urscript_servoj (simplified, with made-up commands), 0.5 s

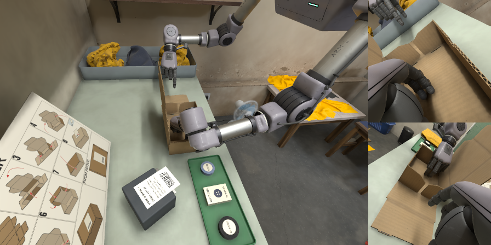R joints 10 23 79 -116 84 97, 446 -227 91, 1 7 -100, 23 97 7, 71, tips 16 -12 123, 26 105 124, 5 44 75, -11 40 66, -27 38 60. L joints 17 3 63 -139 82 85, 468 94 17, 0 -1 -100, -3 100 -1, 54, tips 14 -12 124, 24 -81 126, 5 -81 125, -11 -40 66, -27 -38 60. Torso joints 531. Base. Camera 628 547 566, -23 -68 -70, -96 26 7
right: servoj([0.1666, 0.4082, 1.3848, -2.0301, 1.4640, 1.6927])
right: rq_move(66)
right: set_thumb([0.016, -0.012, 0.123])
right: set_index([0.026, 0.105, 0.124])
right: set_middle([0.005, 0.044, 0.075])
right: set_ring([-0.011, 0.040, 0.066])
right: set_little([-0.027, 0.038, 0.060])
left: servoj([0.3040, 0.0491, 1.0991, -2.4327, 1.4334, 1.4768])
left: rq_move(112)
left: set_thumb([0.014, -0.012, 0.124])
left: set_index([0.024, -0.081, 0.126])
left: set_middle([0.005, -0.081, 0.125])
left: set_ring([-0.011, -0.040, 0.066])
left: set_little([-0.027, -0.038, 0.060])
set_torso([0.531])
set_base([0.000, 0.000, 0.0000])

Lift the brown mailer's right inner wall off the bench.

right: servoj([0.1673, 0.3538, 1.3945, -2.0862, 1.4609, 1.7068])
right: rq_move(145)
right: set_thumb([0.015, 0.009, 0.116])
right: set_index([0.024, 0.084, 0.119])
left: servoj([0.3041, 0.0469, 1.0495, -2.4364, 1.3981, 1.4426])
left: rq_move(116)
left: set_thumb([0.010, -0.016, 0.124])
left: set_index([0.024, -0.083, 0.126])
left: set_middle([0.005, -0.085, 0.127])
left: set_little([-0.027, -0.038, 0.059])
set_torso([0.529])
